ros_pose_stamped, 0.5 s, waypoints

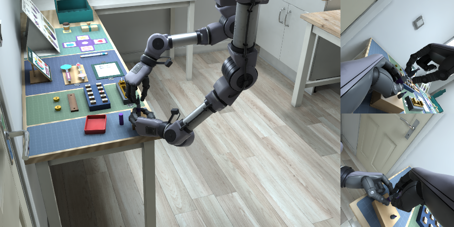R 296 -81 122, -1 0 -100, 89 46 -1, 14, tips 15 33 124, 22 62 125, 5 61 125, -11 40 65, -27 38 58. L 299 -77 75, 14 -99 0, -99 -14 0, 10, tips 15 -34 124, 21 -59 126, 5 -59 125, -12 -43 55, -28 -40 51. Base. Camera 444 1184 854, -18 -83 -53, -98 21 1
right_pose: {position: {x: 0.2960, y: -0.0812, z: 0.1222}, orientation: {x: -0.522, y: -0.853, z: 0.002, w: 0.004}}
right_gripper: {position: 0.0137}
right_thumb: {thumb_x: 0.0147, thumb_y: 0.0327, thumb_z: 0.1241}
right_index: {index_x: 0.0217, index_y: 0.0615, index_z: 0.1254}
right_middle: {middle_x: 0.0050, middle_y: 0.0612, middle_z: 0.1254}
right_ring: {ring_x: -0.0113, ring_y: 0.0403, ring_z: 0.0649}
right_little: {little_x: -0.0271, little_y: 0.0378, little_z: 0.0583}
left_pose: {position: {x: 0.2988, y: -0.0772, z: 0.0748}, orientation: {x: 0.532, y: -0.464, z: 0.534, w: 0.465}}
left_gripper: {position: 0.0096}
left_thumb: {thumb_x: 0.0150, thumb_y: -0.0345, thumb_z: 0.1241}
left_index: {index_x: 0.0215, index_y: -0.0589, index_z: 0.1256}
left_middle: {middle_x: 0.0050, middle_y: -0.0593, middle_z: 0.1248}
left_ring: {ring_x: -0.0118, ring_y: -0.0430, ring_z: 0.0554}
left_little: {little_x: -0.0277, little_y: -0.0398, little_z: 0.0505}
base: {forward: 0.0000, left: 0.0000, turn_left: 0.000}

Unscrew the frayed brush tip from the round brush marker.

right_pose: {position: {x: 0.2958, y: -0.0804, z: 0.1214}, orientation: {x: -0.522, y: -0.853, z: 0.001, w: 0.004}}
right_gripper: {position: 0.0041}
right_thumb: {thumb_x: 0.0152, thumb_y: 0.0378, thumb_z: 0.1241}
right_index: {index_x: 0.0214, index_y: 0.0585, index_z: 0.1247}
right_middle: {middle_x: 0.0050, middle_y: 0.0567, middle_z: 0.1247}
right_ring: {ring_x: -0.0114, ring_y: 0.0404, ring_z: 0.0653}
right_little: {little_x: -0.0272, little_y: 0.0378, little_z: 0.0586}
left_pose: {position: {x: 0.2976, y: -0.0772, z: 0.0744}, orientation: {x: 0.534, y: -0.464, z: 0.535, w: 0.462}}
left_gripper: {position: 0.0000}
left_thumb: {thumb_x: 0.0190, thumb_y: -0.0615, thumb_z: 0.1131}
left_index: {index_x: 0.0205, index_y: -0.0445, index_z: 0.1201}
left_middle: {middle_x: 0.0050, middle_y: -0.0473, middle_z: 0.1198}
left_ring: {ring_x: -0.0115, ring_y: -0.0418, ring_z: 0.0566}
left_little: {little_x: -0.0272, little_y: -0.0390, little_z: 0.0512}
base: {forward: 0.0001, left: 0.0000, turn_left: 0.000}
